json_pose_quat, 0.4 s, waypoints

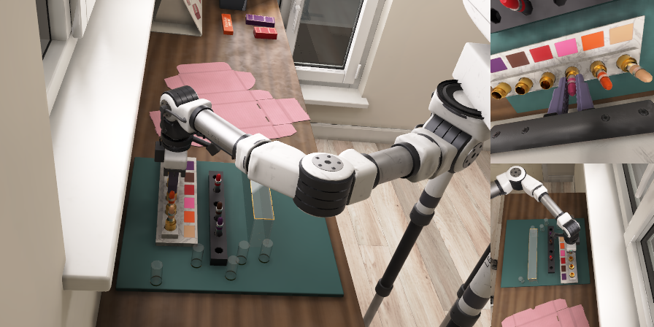R 798 -79 882, 2 0 -100, -1 100 0, 13. Base. Camera 803 848 1723, -14 -76 -63, -99 7 13
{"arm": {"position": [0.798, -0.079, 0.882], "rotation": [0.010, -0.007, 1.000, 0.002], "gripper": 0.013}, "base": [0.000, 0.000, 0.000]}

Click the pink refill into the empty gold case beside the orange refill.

{"arm": {"position": [0.797, -0.078, 0.867], "rotation": [0.007, -0.006, 1.000, 0.002], "gripper": 0.000}}
